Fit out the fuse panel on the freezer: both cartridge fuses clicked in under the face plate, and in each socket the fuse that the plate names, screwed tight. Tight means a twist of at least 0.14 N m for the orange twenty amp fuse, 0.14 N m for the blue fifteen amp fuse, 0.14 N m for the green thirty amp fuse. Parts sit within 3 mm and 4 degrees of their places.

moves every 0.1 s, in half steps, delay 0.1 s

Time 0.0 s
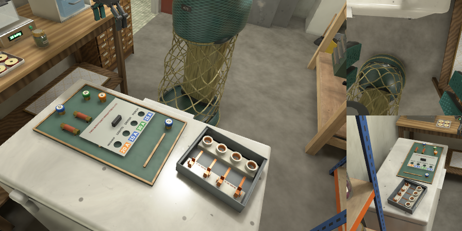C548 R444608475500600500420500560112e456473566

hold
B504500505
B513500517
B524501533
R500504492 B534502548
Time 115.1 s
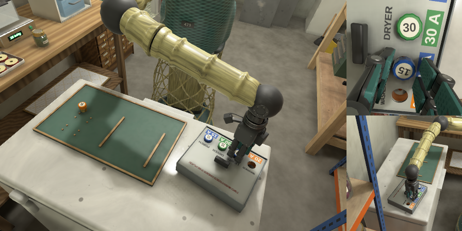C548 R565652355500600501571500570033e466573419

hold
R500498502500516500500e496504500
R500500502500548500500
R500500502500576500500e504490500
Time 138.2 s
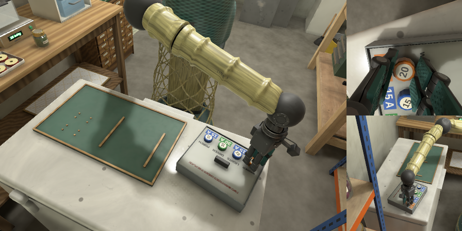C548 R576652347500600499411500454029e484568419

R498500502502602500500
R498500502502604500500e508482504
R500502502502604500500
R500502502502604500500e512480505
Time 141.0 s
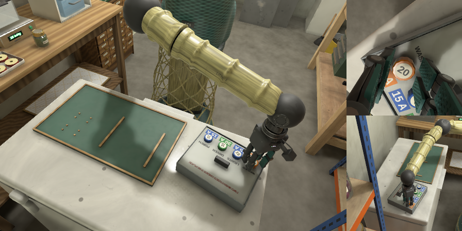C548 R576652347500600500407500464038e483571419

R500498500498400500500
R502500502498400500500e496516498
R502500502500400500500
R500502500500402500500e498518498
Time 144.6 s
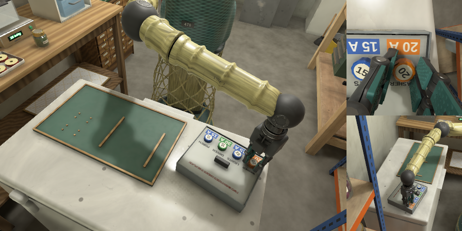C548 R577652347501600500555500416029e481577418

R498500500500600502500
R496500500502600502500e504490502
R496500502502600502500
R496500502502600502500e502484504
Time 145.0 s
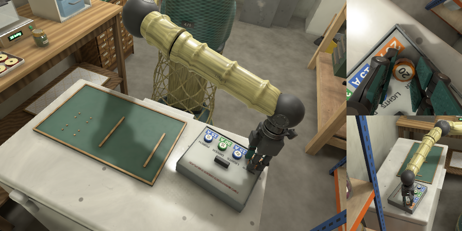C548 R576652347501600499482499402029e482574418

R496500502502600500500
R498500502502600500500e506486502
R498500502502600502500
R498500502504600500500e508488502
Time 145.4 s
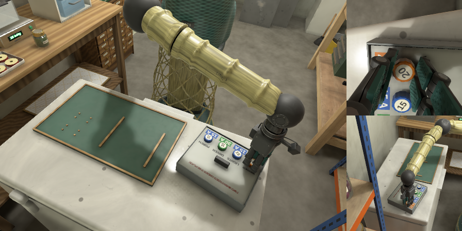C548 R576652346500600499418500442029e483570419

R498500504502600500500
R498500504502600500500e506486502
R498500504502602500500
R500500504502604500500e508482504
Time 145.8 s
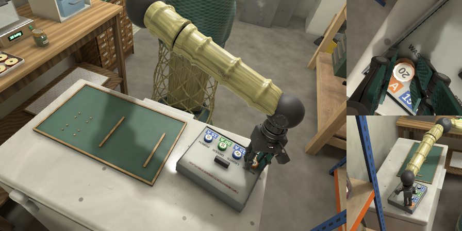C548 R576653346500600499401500515029e485566419

R500498504502604500500
R500498504502604500500e510482504
R500498504500600500500
R500498502500592500500e510478506
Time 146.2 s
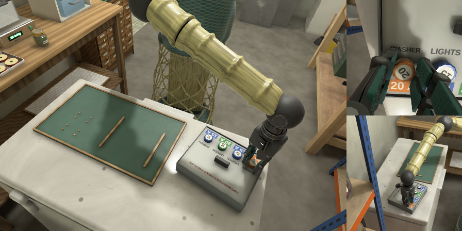C548 R576653346500600500441500581029e487562420

R500498502502576500500
R502498502500558500500
R500498502500546502500e508490504
R500498502500542500500
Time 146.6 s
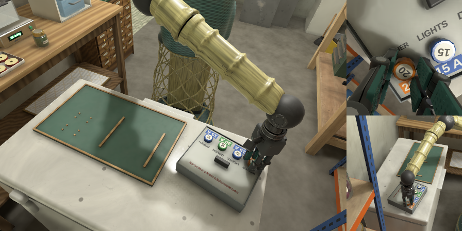C548 R576653347500600500488500599030e489558421

R500498502502528500500
hold
hold
R498500502500502500510
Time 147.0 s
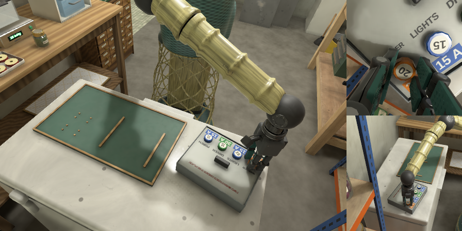C548 R576653347500600500504500600029e490557422

R498500502500502500508
hold
R500498500
hold
hold
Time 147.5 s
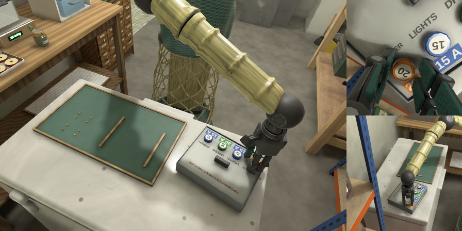C548 R576653347500600500505500600037e490557422

R500486500
R500468502
R498438510e488464508
R495416522500500500540e479446513
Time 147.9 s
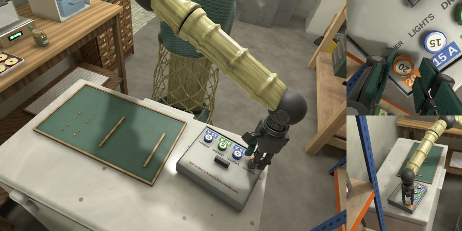C548 R576648347500600500505500600037e490555422

R490406538500498500540e467432519
R484406553500498500540e459424526
R484410559502500500540e459426530
R484414557502500500539e463434528
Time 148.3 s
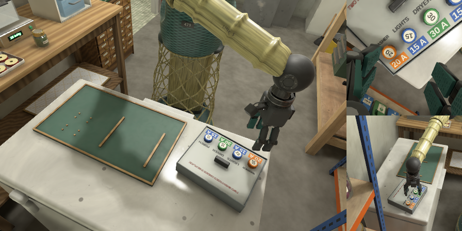C548 R573628356500600499504501600077e483540427

R488430547e469446525
R492446536e477460521
R493464526e485476513
R497478516
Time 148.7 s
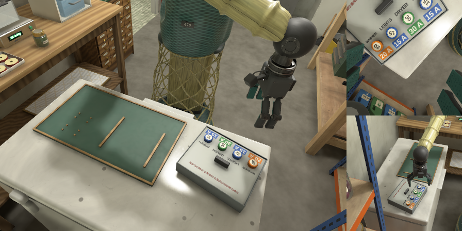C548 R571613366500600499504501600112e476528432

hold
R500498502
R500500500
hold
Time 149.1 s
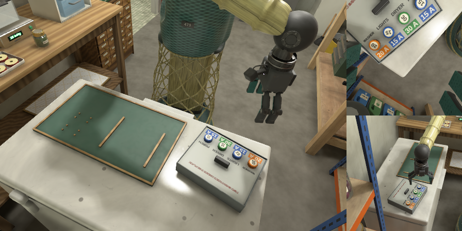C548 R570612367500600500504500600112e475526434

hold
hold
hold
hold
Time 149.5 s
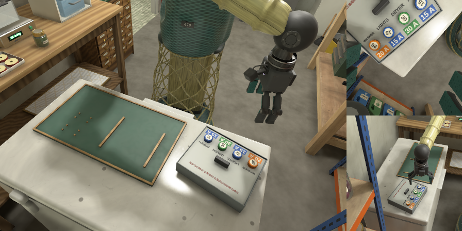C548 R570612367500600500504500600112e475526434

hold
hold
hold
hold
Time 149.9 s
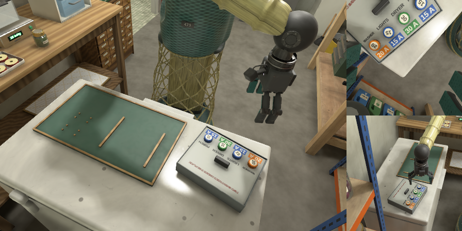C548 R570612367500600500504500600112e475526434

done
